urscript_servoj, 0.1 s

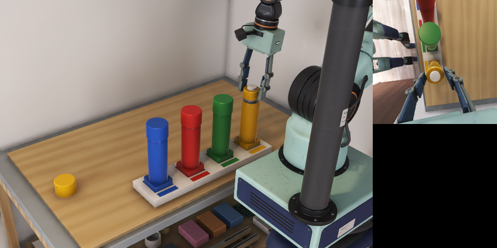R joints 92 56 87 120 -55 67 -77, 385 -167 225, 3 12 -99, 99 14 5, 57. Torso joints 423. Base. Camera -491 762 864, 67 -53 -52, -61 -79 1
servoj([1.6117, 0.9797, 1.5247, 2.1031, -0.9619, 1.1743, -1.3518])
rq_move(150)
set_torso([0.423])
set_base([0.000, 0.000, 0.0000])

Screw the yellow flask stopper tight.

servoj([1.5461, 0.9643, 1.5342, 2.1194, -1.0441, 1.2357, -1.5140])
set_torso([0.422])
set_base([0.000, 0.000, 0.0001])
